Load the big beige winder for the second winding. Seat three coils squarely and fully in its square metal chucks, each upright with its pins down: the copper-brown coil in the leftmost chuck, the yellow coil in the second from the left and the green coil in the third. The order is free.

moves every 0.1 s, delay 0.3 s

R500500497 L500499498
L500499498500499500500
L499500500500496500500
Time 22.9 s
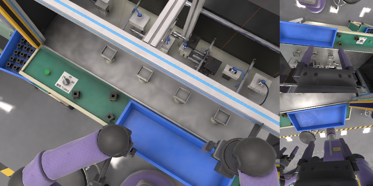C575 R547655253500600500586500448068e556629201 L487678261500600500414500551068e439647236

L497500503501492499500
L494501506501486498500
L492502510502479498500
L489503513502474498500
L486504515501469497500
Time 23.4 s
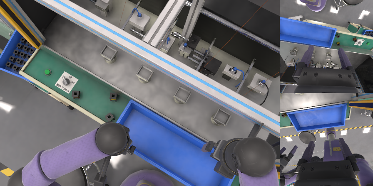C575 R547655253500600500586500448068e556629201 L486679262501600500410501543068e439647236

L484506517501463496500
L481509518500458497500
L478511519499455497500e494512499
L477515520499451497500
L475519520498447498500
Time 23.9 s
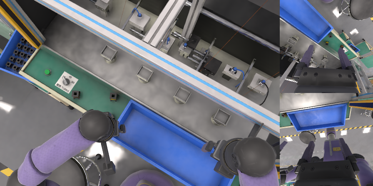C575 R547655253500600500586500448068e556629201 L478682272506600504401506485068e435653236

L474522519497445498500e496519503
L475526517497443499500e498522506
L476530516496441501500e500522508
L476532515496441503500e502522510
L478534513496441505500e504521511
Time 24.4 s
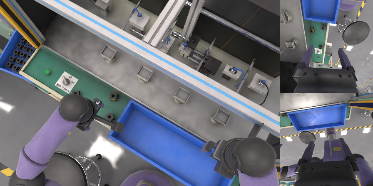C575 R547655253500600500586500448068e556629201 L465692283507600505458507410068e432662236

L481535511497441508500
L484534510498442510500e509523514
Re499501503 L486531510501444512500e512520515
L488528509503446515500e513517515
L490524509506448518500e516515516
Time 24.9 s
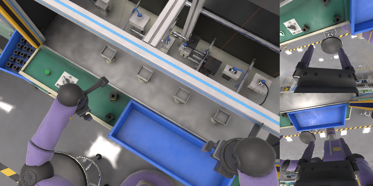C575 R547655253500600500586500448068e557629200 L453711292496600498563502423068e434673241

L490519509509451519500e517510517
L490514510513454520500e517508515
L491508511516458521500e519507516
L492502511518461522500e520504515
L492497511521465521500e519501515
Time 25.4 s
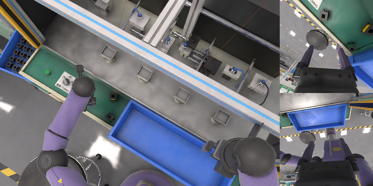C575 R547655253500600500586500448068e557628200 L446725299471595491595530511068e441681248

L493492512523469520500e518497513
L493488512524473519500e517497511
L494485511524476518500e517498510
L494484509523480516500e516498510
L495483508522484514500e514496509
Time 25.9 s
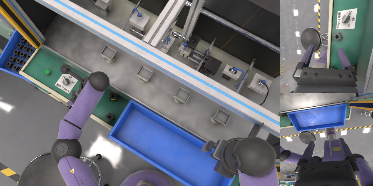C575 R547655253500600500586500448068e557628200 L442724306441581494548541578068e449682255

L496483507520487512500e513496508
L497485506517490510500e511497505
L498488503513492507500
L499490501509495505500
L500494500505498503500
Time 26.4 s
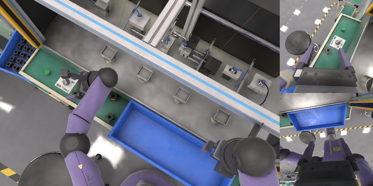C575 R547655253500600500586500448068e557628200 L439716312422563501510511599068e455679259

L500497498502499501500
hold
hold
hold
hold
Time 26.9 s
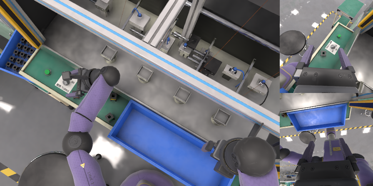C575 R547655253500600500586500448068e556628200 L438713314418557502502500600068e457679260

L501499497
L501498496
L501498495
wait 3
R501502497 L501500497
R501508497e508514508 L501506497e503510502
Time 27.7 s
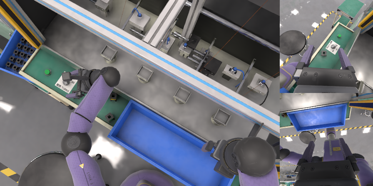C575 R547655253500600500586500448068e556628200 L438713313418557502503500600068e456679259

R501516497e513526512 L500514497e503520502
R502522498e513532512 L500521498e503527502
R501527498e514532510 L501525498e503529502
R500526497e511530509 L500524497e503527502
R500522496e506529509 L500521497e503524502
R500521496e504529509 L500520497e503524502
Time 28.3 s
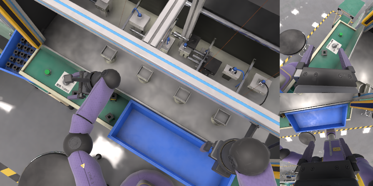C575 R547661253500600500586500448068e562637203 L438719313418557502503500600068e456686260

R500520497e503529509 L500519497e503525502
R500519497e501526508 L500518497e503524502
R500515497e497522506 L500514498e503522502
R500508496e494515504 L500506498e503516502
hold
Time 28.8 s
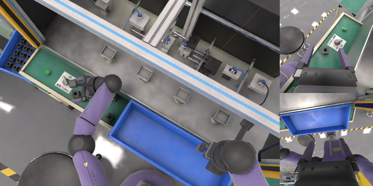C575 R547674253500600500586500448068e567652206 L438732313418557502503500600068e455700260

hold
hold
hold
L499504498500500500479
L496509497
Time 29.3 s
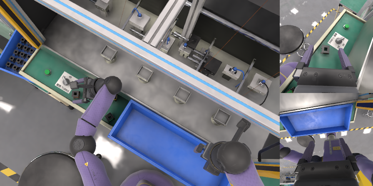C575 R547678252500600500586500448068e567657206 L438736313418557502502500600068e455706260

L495513497
L495514497e502501500
L497511497e504500503
L499506497e504501502
Le504501502
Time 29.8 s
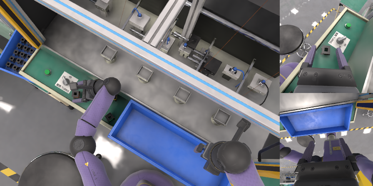C575 R547678253500600500586500448068e567657206 L437740313418557502502500600048e455707259

hold
hold
L500499498500500500460
L500499498500500500460
L501499498500500500460
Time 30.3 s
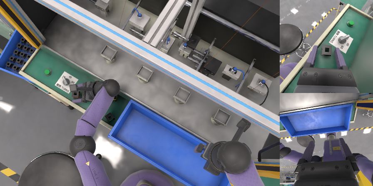C575 R547678253500600500586500448068e567658206 L436743313418557502503500600047e454707259

hold
hold
hold
L501495498500501500500
L502489499500503500500
L503481503500508500500
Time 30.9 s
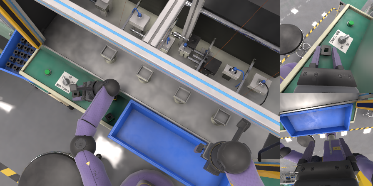C575 R547678253500600500586500448068e567658206 L436743313418557502502500600031e455707259

L505474506501513500500
L507470507501516500500
L508470508500518500500
L508472510500519501500
L508475510500519501500
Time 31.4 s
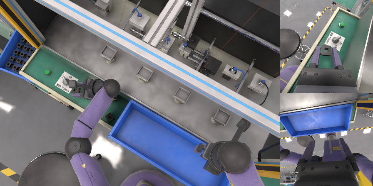C575 R547678253500600500586500448068e567658206 L438734316420558514517500598031e452704258

L509482510500519500500
L510488511500519500500
L510492511501519500500
L511494510501519500500
L511494510500519500500
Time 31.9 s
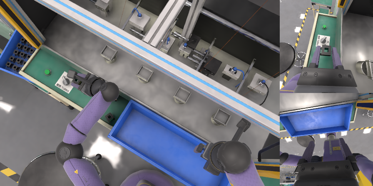C575 R547678253500600500586500448068e567658206 L442722322430558542551501586031e446700255

L511494510500519499500
L511494510501519499500
L512495509500520500500
L511495509500520500500
L511494509501519500500
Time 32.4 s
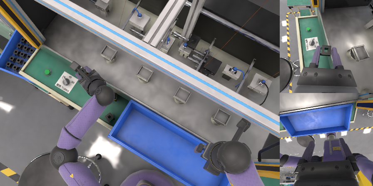C575 R547678253500600500586500448068e567658206 L448719329449558564578500562031e443699251

L511494509501519500500
L512494509500519500500
L512494509500519500500
L512494508500519499500
L512495508500519499500
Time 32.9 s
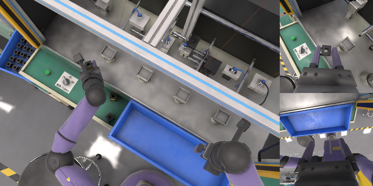C575 R547678252500600500586500448068e567658206 L454716335476557578596500529031e440699249

L512495508501519500500
L512494507501519500500
L512494507500519500500
L513496508500519500500
L515499510501519500500
